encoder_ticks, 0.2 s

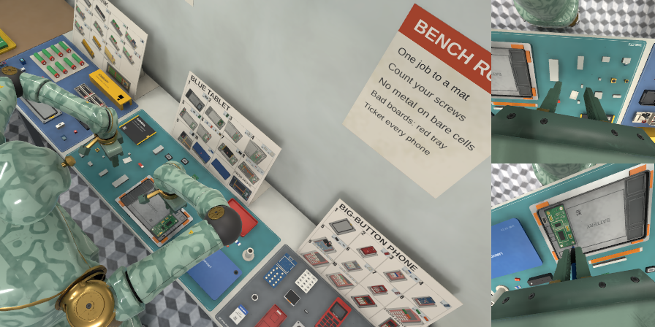R joints 112 16 -123 105 114 -69 109, 433 -59 70, 1 0 -100, 8 100 0, 11. L joints 84 52 -89 122 110 -104 93, 406 210 85, 0 0 -100, 18 98 0, 43. Torso joints 296. Base. Camera 57 -499 1282, 48 27 -84, 68 -72 15
3320,2226,650,3246,3345,1260,3284,11,3006,2643,1040,3439,3297,863,3101,43,296,0,0,2048

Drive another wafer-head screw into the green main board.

3354,2204,605,3246,3362,1317,3594,0,3006,2644,1040,3439,3297,863,3100,43,296,0,0,2048
